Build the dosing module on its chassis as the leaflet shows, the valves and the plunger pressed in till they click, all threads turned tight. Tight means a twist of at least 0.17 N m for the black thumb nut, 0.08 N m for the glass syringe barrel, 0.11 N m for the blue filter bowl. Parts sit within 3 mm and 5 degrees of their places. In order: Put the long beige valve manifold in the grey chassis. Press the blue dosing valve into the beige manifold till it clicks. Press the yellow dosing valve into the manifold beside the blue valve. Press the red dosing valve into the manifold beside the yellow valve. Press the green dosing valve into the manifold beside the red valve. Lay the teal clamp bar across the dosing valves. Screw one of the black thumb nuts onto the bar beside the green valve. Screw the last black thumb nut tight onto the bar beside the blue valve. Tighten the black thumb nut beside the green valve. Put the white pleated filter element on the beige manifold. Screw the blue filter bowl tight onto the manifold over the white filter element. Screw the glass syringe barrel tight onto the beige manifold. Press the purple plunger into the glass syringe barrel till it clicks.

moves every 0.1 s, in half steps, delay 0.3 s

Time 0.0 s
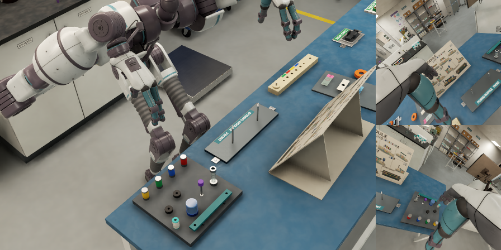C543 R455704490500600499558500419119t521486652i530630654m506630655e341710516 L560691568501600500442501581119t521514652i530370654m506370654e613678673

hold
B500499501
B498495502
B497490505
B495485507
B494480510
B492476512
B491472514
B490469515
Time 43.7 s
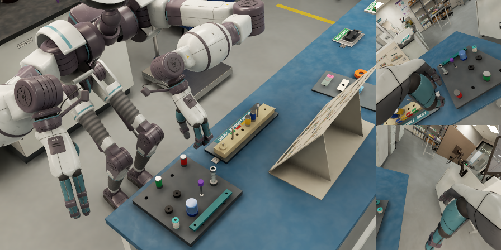C543 R419704414500600500531500405119t521486652i530630654m506630655e318712470 L483750493500600500428500569033t521469653i533415655m508415654e538702600

L496522496
L500510500
L500504500
hold
L500500500
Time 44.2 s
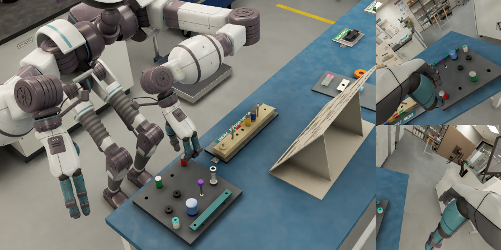C543 R419704414500600500531500405119t521486652i530630654m506630655e318711470 L479757491500600500428500569033t521469653i533415655m508415654e536706596

hold
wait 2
L498516502
L496532504
L498540504
L500532502t500498500i500501500
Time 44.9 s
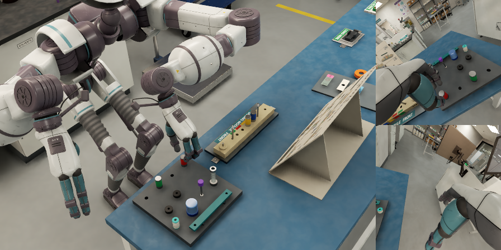C543 R419704414500600500531500405119t521486652i530630654m506630655e318711470 L478759491500600500428500569033t521469653i533415655m508415654e536706596

L500522500t500494500i500505500m501504501
L500516500e502500502
Lt500495500i500505500m500504500e502498502
Lt500495500i500505500m500506500
Lt500495500i500505500m500506500
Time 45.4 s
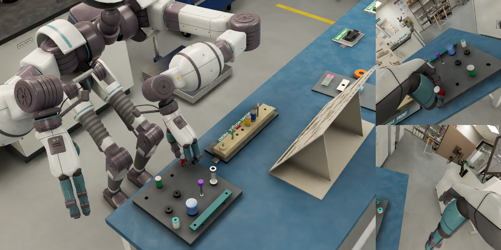C543 R419704414500600500531500405119t521486652i530630654m506630655e318711470 L478766491500600500428500570024t521464653i533420655m509418655e537711596

Lt500495500i500505500m500505500
Lt500495500i500505500m500506500
Lt500500499i500500499m500506500
Li500499500m500503500
Lt501488497i499506499m499503498
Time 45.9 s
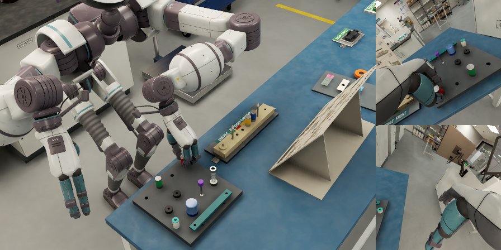C543 R419704414500600500531500405119t521486652i530630654m506630655e318712470 L478766491500600500428500570014t521459654i534424655m509425655e537710596

Lt502480494i499510497m499506496
Lt501485496i499507498m500504497
L500498500t501484495i498509497m500506497
L500488500t502482495i498511497m500507497
L500476500t502482494i498511496
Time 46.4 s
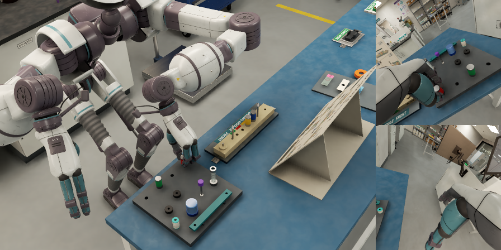C543 R419704414500600500531500405119t521486652i530630654m506630655e318712470 L478766491500600500428500570010t521457653i534425655m509428654e537710596

L502460502i498512496
L506444504
L518430513e509458522
L533424523t502480493i497513496m499509496e515458534
L553428536t502477492i497514495m499510495e526460557
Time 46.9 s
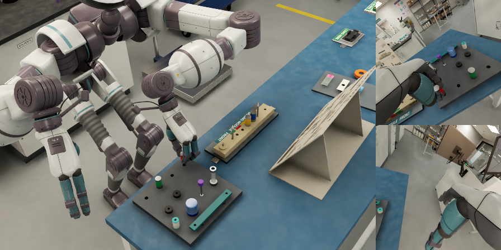C543 R419704414500600500531500405119t521486652i530630654m506630655e318712470 L479758492500600500428500569010t521456653i534425655m509428654e537707597

L569442548t503476491i497515495e532472571
L582454557500498500500e537486585
L588470563e539496595
L592484565500498500500e537500601
L594494565e533504603
